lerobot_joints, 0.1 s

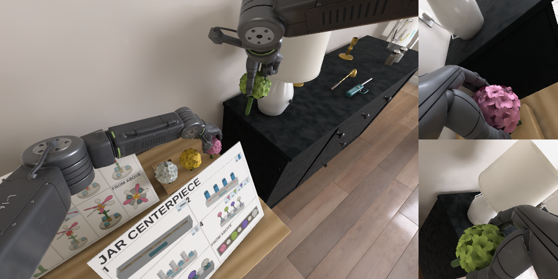R joints 139 29 -130 108 89 -74 101, 533 -158 407, 0 0 -100, 85 -53 0, 60, tips 13 4 104, 20 76 105, 6 76 105, -8 34 54, -18 33 49. L joints 71 13 -93 71 62 -42 20, 585 -62 120, 0 0 -100, -69 73 0, 62, tips 13 -3 105, 19 -78 106, 5 -78 105, -8 -34 48, -18 -34 44. Torso joints 768. Base. Head -6 49. Camera 132 -9 675, 65 -7 -76, -10 -99 0
{"right_j1.pos": 138.7, "right_j2.pos": 29.2, "right_j3.pos": -129.5, "right_j4.pos": 108.1, "right_j5.pos": 88.9, "right_j6.pos": -73.8, "right_j7.pos": 101.3, "right_grip.pos": 74, "right_thumb_x.pos": 12.5, "right_thumb_y.pos": 3.7, "right_thumb_z.pos": 104.1, "right_index_x.pos": 19.9, "right_index_y.pos": 75.9, "right_index_z.pos": 105.2, "right_middle_x.pos": 5.5, "right_middle_y.pos": 75.9, "right_middle_z.pos": 105.4, "right_ring_x.pos": -7.9, "right_ring_y.pos": 34.4, "right_ring_z.pos": 54.5, "right_little_x.pos": -17.8, "right_little_y.pos": 33.0, "right_little_z.pos": 49.5, "left_j1.pos": 70.9, "left_j2.pos": 12.7, "left_j3.pos": -92.5, "left_j4.pos": 70.6, "left_j5.pos": 62.2, "left_j6.pos": -41.8, "left_j7.pos": 20.0, "left_grip.pos": 77, "left_thumb_x.pos": 12.8, "left_thumb_y.pos": -3.2, "left_thumb_z.pos": 105.1, "left_index_x.pos": 19.5, "left_index_y.pos": -78.4, "left_index_z.pos": 105.8, "left_middle_x.pos": 4.8, "left_middle_y.pos": -77.9, "left_middle_z.pos": 105.5, "left_ring_x.pos": -8.1, "left_ring_y.pos": -33.6, "left_ring_z.pos": 48.5, "left_little_x.pos": -18.0, "left_little_y.pos": -34.2, "left_little_z.pos": 43.7, "t1.pos": 768.4, "forward.pos": 0.0, "left.pos": 0.0, "turn_left.pos": 0.0, "pan.pos": -5.8, "tilt.pos": 48.9}

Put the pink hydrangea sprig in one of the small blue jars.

{"right_j1.pos": 138.7, "right_j2.pos": 29.2, "right_j3.pos": -129.5, "right_j4.pos": 108.1, "right_j5.pos": 88.9, "right_j6.pos": -73.8, "right_j7.pos": 101.3, "right_grip.pos": 69, "right_thumb_x.pos": 12.6, "right_thumb_y.pos": 7.0, "right_thumb_z.pos": 104.2, "right_index_x.pos": 19.4, "right_index_y.pos": 76.1, "right_index_z.pos": 105.3, "right_middle_x.pos": 5.5, "right_middle_y.pos": 74.6, "right_middle_z.pos": 105.3, "right_ring_x.pos": -7.9, "right_ring_y.pos": 34.4, "right_ring_z.pos": 54.5, "right_little_x.pos": -17.6, "right_little_y.pos": 33.0, "right_little_z.pos": 49.6, "left_j1.pos": 75.2, "left_j2.pos": 15.2, "left_j3.pos": -90.4, "left_j4.pos": 77.0, "left_j5.pos": 62.9, "left_j6.pos": -47.5, "left_j7.pos": 23.7, "left_grip.pos": 58, "left_thumb_x.pos": 12.8, "left_thumb_y.pos": -12.7, "left_thumb_z.pos": 105.1, "left_index_x.pos": 19.5, "left_index_y.pos": -74.5, "left_index_z.pos": 105.9, "left_middle_x.pos": 4.8, "left_middle_y.pos": -70.0, "left_middle_z.pos": 104.5, "left_ring_x.pos": -8.1, "left_ring_y.pos": -34.6, "left_ring_z.pos": 47.7, "left_little_x.pos": -17.7, "left_little_y.pos": -34.2, "left_little_z.pos": 43.6, "t1.pos": 768.5, "forward.pos": 0.0, "left.pos": 0.0, "turn_left.pos": 0.0, "pan.pos": -5.6, "tilt.pos": 48.9}
